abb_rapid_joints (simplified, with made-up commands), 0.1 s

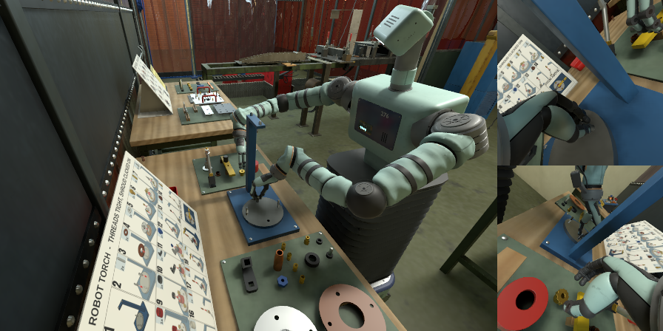R joints 44 62 -35 91 117 -75 -27, 518 -263 66, 0 1 -100, 33 94 0, 37, tips 13 14 104, 20 64 105, 5 64 105. L joints 73 22 -74 93 53 -97 115, 521 -48 47, 9 -1 -100, -99 7 -10, 0, tips 13 -33 104, 19 -45 105, 4 -47 105. Torso joints 212. Base. Camera 781 569 624, -28 -79 -55, -95 32 1
T_ROB_R: MoveAbsJ [44.0,61.8,-34.8,90.8,116.8,-75.1,-27.0], v10, fine, tool0;
T_ROB_R: g_MoveTo 37.0;
T_ROB_R: Set_thumb [12.7,14.4,104.3];
T_ROB_R: Set_index [19.7,64.1,105.4];
T_ROB_R: Set_middle [5.4,63.9,105.2];
T_ROB_L: MoveAbsJ [73.3,21.7,-74.3,93.3,53.1,-97.4,115.2], v10, fine, tool0;
T_ROB_L: g_MoveTo 0.3;
T_ROB_L: Set_thumb [12.6,-32.9,103.7];
T_ROB_L: Set_index [19.4,-44.9,105.2];
T_ROB_L: Set_middle [4.3,-46.6,104.9];
Set_torso [212.2];
Set_base [0.0,0.0,0.0];

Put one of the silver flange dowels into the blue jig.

T_ROB_R: g_MoveTo 36.9;
T_ROB_R: Set_thumb [12.8,15.2,104.6];
T_ROB_R: Set_index [19.7,64.2,105.4];
T_ROB_R: Set_middle [5.4,63.7,105.3];
T_ROB_L: MoveAbsJ [73.0,21.6,-74.6,92.8,52.5,-96.8,115.0], v30, fine, tool0;
T_ROB_L: g_MoveTo 0.0;
T_ROB_L: Set_thumb [11.5,-43.1,99.8];
T_ROB_L: Set_index [18.4,-38.9,102.2];
T_ROB_L: Set_middle [4.4,-39.9,101.4];
Set_base [0.1,-0.2,0.0];
